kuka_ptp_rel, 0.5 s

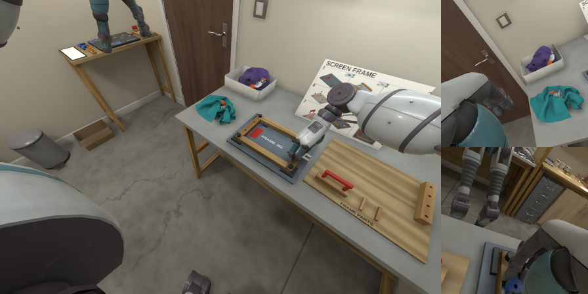R joints 107 32 -96 80 120 -85 -102, 690 -87 67, 0 -2 -100, -83 55 -1, 16, tips 21 39 153, 34 75 154, 9 75 155. L joints 37 79 27 119 82 -95 24, 541 517 446, 0 0 -100, -100 0 0, 119, tips 21 13 152, 30 -130 154, 6 -130 154. Torso joints 451. Base. Camera 197 35 601, 55 29 -78, 46 -89 0

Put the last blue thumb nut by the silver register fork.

R: PTP_REL {A1 2.10, A2 11.74, A3 -4.19, A4 16.44, A5 -10.01, A6 33.78, A7 49.22}
R: GRIP(1.1)
L: PTP_REL {A1 0.06, A2 0.07, A3 0.00, A4 -0.09, A5 0.07, A6 0.03, A7 -0.04}
